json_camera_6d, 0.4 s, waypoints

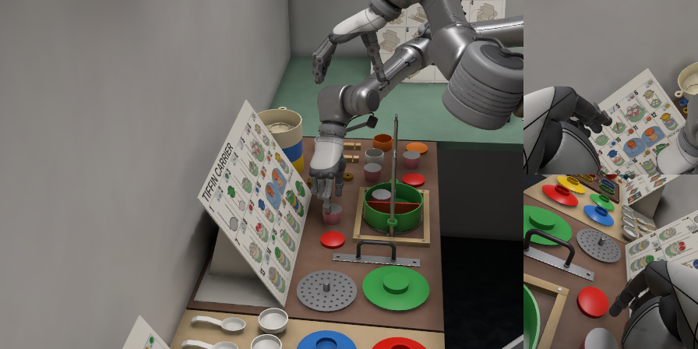R 170 60 1562, 13 87 47, -45 48 -75, 40, tips 12 12 134, 17 90 135, 7 47 80, -11 43 71. L 182 -204 1350, 7 85 53, 98 5 -21, 104, tips 9 10 133, 25 -112 135, 6 -113 135, -11 -113 131. Base. Camera 950, -7 -85 -53
{"right": {"position": [0.170, 0.060, 1.562], "rotation": [0.882, 0.113, -0.457, -0.451, 0.480, -0.753], "gripper": 0.040, "thumb": [0.012, 0.012, 0.134], "index": [0.017, 0.090, 0.135], "middle": [0.007, 0.047, 0.080], "ring": [-0.011, 0.043, 0.071]}, "left": {"position": [0.182, -0.204, 1.350], "rotation": [0.199, -0.531, 0.823, 0.977, 0.045, -0.207], "gripper": 0.104, "thumb": [0.009, 0.010, 0.133], "index": [0.025, -0.112, 0.135], "middle": [0.006, -0.113, 0.135], "ring": [-0.011, -0.113, 0.131]}, "base": [0.000, 0.000, 0.000]}

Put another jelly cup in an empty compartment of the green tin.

{"right": {"position": [0.172, 0.081, 1.573], "rotation": [0.882, 0.113, -0.457, -0.451, 0.480, -0.752], "gripper": 0.031, "thumb": [0.013, 0.017, 0.134], "index": [0.016, 0.079, 0.135], "middle": [0.007, 0.047, 0.080], "ring": [-0.011, 0.043, 0.071]}, "left": {"position": [0.182, -0.204, 1.350], "rotation": [0.199, -0.531, 0.824, 0.977, 0.046, -0.207], "gripper": 0.104, "thumb": [0.009, 0.010, 0.133], "index": [0.025, -0.112, 0.135], "middle": [0.006, -0.113, 0.135], "ring": [-0.011, -0.113, 0.131]}, "base": [0.000, 0.000, 0.000]}
